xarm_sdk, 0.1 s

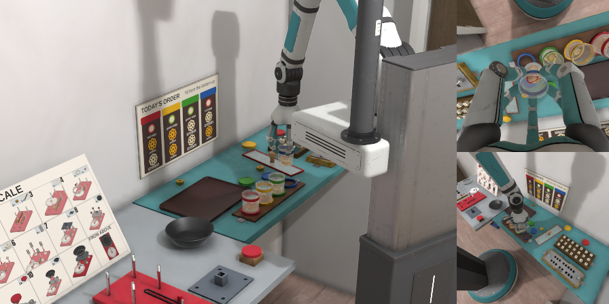R 491 -22 148, 0 1 -100, 71 70 0, 48, tips 0 -32 146, 31 -10 146, 19 26 146, -19 26 146, -30 -10 146. Base. Camera -1065 1154 971, 78 -48 -40, -53 -85 -1
arm.set_servo_cartesian([490.9, -21.9, 148.3, 179.7, -0.2, 134.4])
arm.set_gripper_position(257)
arm.move_thumb(0.0, -31.6, 146.2)
arm.move_index(30.8, -9.8, 146.0)
arm.move_middle(18.9, 26.2, 146.0)
arm.move_ring(-18.7, 25.6, 145.8)
arm.move_little(-29.6, -9.8, 146.4)
base.move(0.0, 0.0, 0.0)

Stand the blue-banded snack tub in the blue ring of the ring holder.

arm.set_servo_cartesian([497.5, -39.1, 132.4, 179.8, -0.3, 133.3])
arm.set_gripper_position(178)
arm.move_thumb(0.0, -28.8, 145.3)
arm.move_index(26.9, -8.3, 144.6)
arm.move_middle(15.4, 22.1, 144.2)
arm.move_ring(-16.3, 22.4, 144.4)
arm.move_little(-25.0, -8.2, 145.0)
